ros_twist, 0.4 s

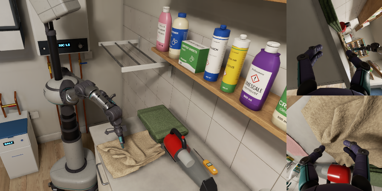R 203 -618 93, 14 -33 -93, 28 92 -29, 35, tips 0 -23 96, 8 23 97, -8 23 97. L 321 -176 23, 38 -92 -8, -43 -25 87, 45, tips 0 29 96, 8 -28 97, -8 -28 97. Camera -66 -1328 843, 40 76 -51, 90 -43 6

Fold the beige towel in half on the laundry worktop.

right_twist: {linear: {x: -0.073, y: 0.009, z: -0.112}, angular: {x: 0.57, y: -0.05, z: -0.54}}
right_gripper: {position: 0.036}
right_thumb: {thumb_x: 0.000, thumb_y: 0.000, thumb_z: 0.000}
right_index: {index_x: 0.000, index_y: 0.000, index_z: 0.000}
right_middle: {middle_x: 0.000, middle_y: 0.000, middle_z: 0.000}
left_twist: {linear: {x: 0.000, y: 0.000, z: 0.000}, angular: {x: 0.00, y: 0.00, z: 0.00}}
left_gripper: {position: 0.046}
left_thumb: {thumb_x: 0.000, thumb_y: 0.000, thumb_z: 0.000}
left_index: {index_x: 0.000, index_y: 0.000, index_z: 0.000}
left_middle: {middle_x: 0.000, middle_y: 0.000, middle_z: 0.000}
